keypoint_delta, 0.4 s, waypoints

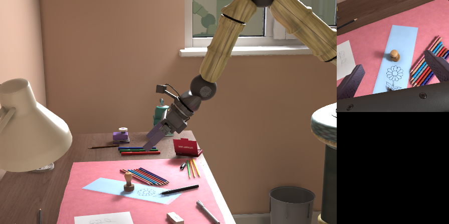R -60 437 1463, -70 71 3, 4 0 100, 110. Camera 593, 0 23 97, 100 1 0

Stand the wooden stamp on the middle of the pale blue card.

R500500499501500495500500504
